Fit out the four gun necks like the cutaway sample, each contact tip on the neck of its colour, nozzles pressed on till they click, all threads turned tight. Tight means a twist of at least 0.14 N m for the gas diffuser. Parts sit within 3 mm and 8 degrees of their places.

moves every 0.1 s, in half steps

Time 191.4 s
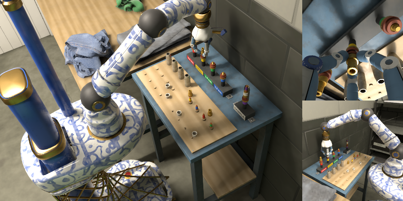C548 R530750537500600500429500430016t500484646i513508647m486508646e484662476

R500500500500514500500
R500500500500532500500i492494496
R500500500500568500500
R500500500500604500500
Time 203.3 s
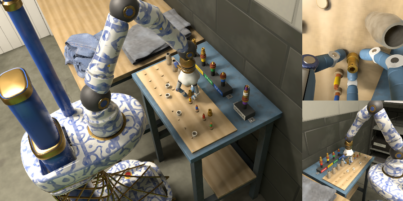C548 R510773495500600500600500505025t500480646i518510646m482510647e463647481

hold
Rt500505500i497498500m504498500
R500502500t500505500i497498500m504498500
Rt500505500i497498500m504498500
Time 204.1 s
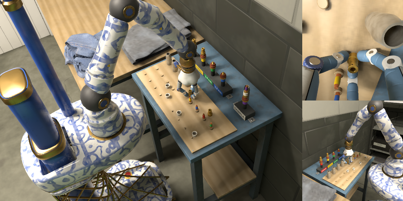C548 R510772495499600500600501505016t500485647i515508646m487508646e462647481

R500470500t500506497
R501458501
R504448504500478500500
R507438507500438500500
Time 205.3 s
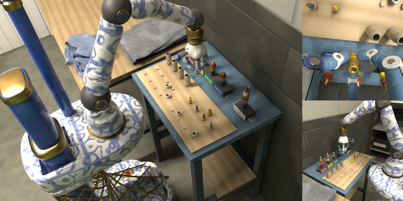C548 R520743504500600500485500599016t500485646i515509646m487508646e459641470

R530472526500390500500
R530474526500390500500
R533476529501390501500
R535480530503390500500
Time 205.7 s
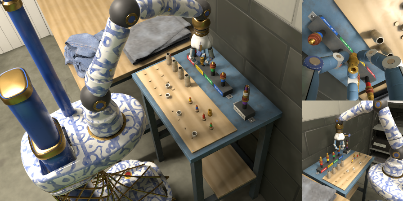C548 R527738510499600500419500559016t500485646i515509646m486508646e465643469

R536484532501388499500
R539490534501390499500
R541504536501390499500
R539526532501390499500e547540512
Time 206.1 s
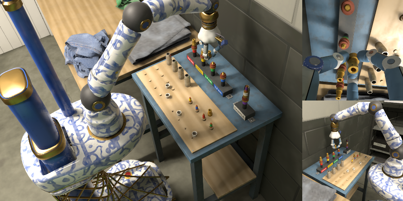C548 R535737517500600500401500484016t500485646i515509646m486508646e474650469

R527540523501408499500e538536512
R513546512501440499500e528526502
R503538503501468499500e520514494
hold
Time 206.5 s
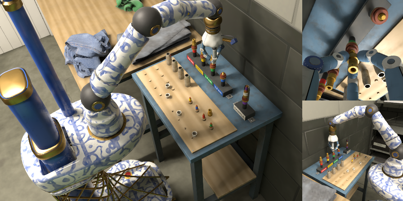C548 R538746519500600500415500447016t500485646i515509646m486508646e480656470

R499504501
hold
hold
R501502501
R503504503
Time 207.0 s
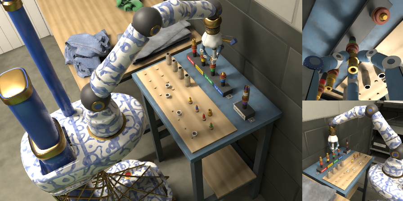C548 R538746519500600500415500447016t500485646i515509646m486508646e480656470

R501508501
R500510500
R500512500
R500510500e508508494
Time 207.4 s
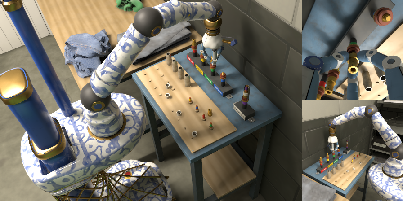C548 R538748520500600500415500447016t500485646i515509646m486508646e481657471

R500506500e507506493
Re503502497
hold
hold
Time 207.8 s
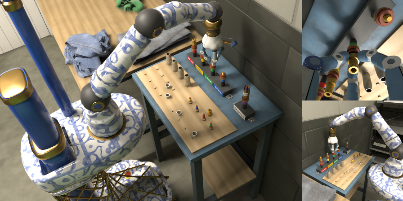C548 R538749520500600500415500447016t500485646i515509646m486508646e482657470

R500502500500534500500t500506498i492496497m508494496
R500502500500572500500t500510495i488494494m513492493
R500502500499602501500i487494493
R500502500499616501500
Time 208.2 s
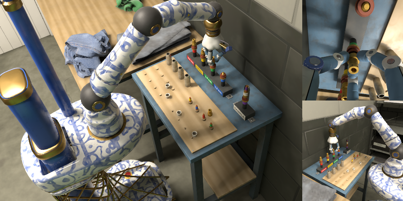C548 R539749520500600500400500498015t500486646i515508646m487508646e481657472

R500500500500622500500i487494494m512491493
R499500499500626500500
R500502500499626501500
R500502500499624501500
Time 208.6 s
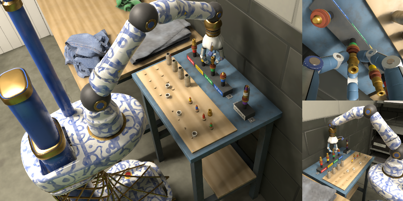C548 R539749519500600500436500577015t500485646i514508646m487507646e477656477

R499500501499624499500
R499500501499626499500
R499502501500626500500
R500502500500624500500
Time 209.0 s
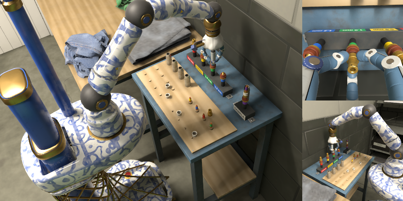C548 R538749519501600500520500598015t500485646i514507646m487507646e474655482

R500500500500624500500
R501502501500626500500
R500502503500626500500e484506532
R500500503500624500500
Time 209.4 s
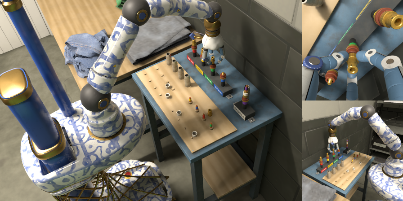C548 R538749519500600500589500545015t500485646i514507646m487507646e471656487

R501500501500624500500
R501502501500624500500
R501502501501624499500
R501500501501626499500
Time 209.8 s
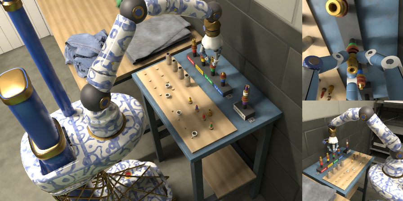C548 R538749519500600500591500459015t500485646i513508646m486506646e468657492

R501500501500626500500
R501500501500626500500
R501500501499624499500e482514533
R501500501499624499500t500511495i489495494m514493492
